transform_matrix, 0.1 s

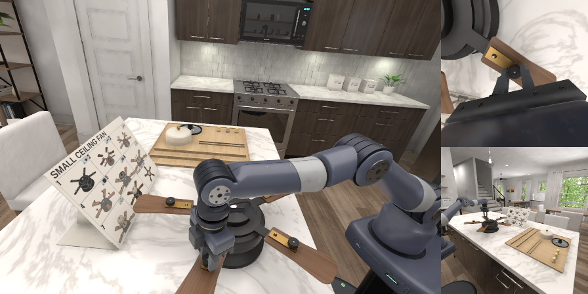R 718 -40 140, 0 0 -100, -22 98 0, 26. Base. Camera 835 265 614, -33 -82 -47, -94 34 7
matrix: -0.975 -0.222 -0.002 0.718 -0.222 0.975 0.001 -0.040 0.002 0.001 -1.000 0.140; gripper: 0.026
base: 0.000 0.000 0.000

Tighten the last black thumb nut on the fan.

matrix: -0.988 -0.153 -0.003 0.719 -0.153 0.988 0.001 -0.039 0.003 0.001 -1.000 0.140; gripper: 0.018
